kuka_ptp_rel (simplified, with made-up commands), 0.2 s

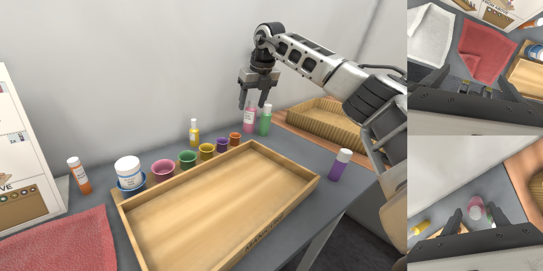R joints 98 58 -77 63 -99 99 -161, 532 -478 102, 19 -6 -98, -28 -96 0, 61. L joints 130 45 -91 112 -53 104 -100, 327 164 200, 0 0 -100, 16 -99 0, 110. Torso joints 229. Base. Head -31 31. Camera 117 -46 325, 74 -44 -51, -51 -86 0

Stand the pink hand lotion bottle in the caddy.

R: PTP_REL {A1 -2.05, A2 1.07, A3 -0.04, A4 1.24, A5 0.51, A6 -2.16, A7 0.41}
R: GRIP(37.2)
L: PTP_REL {A1 -0.02, A2 -0.12, A3 -0.02, A4 -0.09, A5 -0.02, A6 -0.01, A7 0.01}
